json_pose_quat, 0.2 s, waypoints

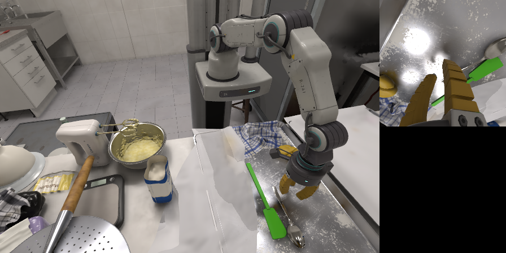R 579 96 36, 0 0 -100, 86 -50 0, 30. Camera 840 -231 600, -74 6 -67, 13 99 -6
{"arm": {"position": [0.579, 0.096, 0.036], "rotation": [0.000, -0.867, -0.498, 0.002], "gripper": 0.030}}

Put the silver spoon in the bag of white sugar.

{"arm": {"position": [0.596, 0.081, 0.035], "rotation": [0.000, -0.875, -0.485, 0.002], "gripper": 0.028}}
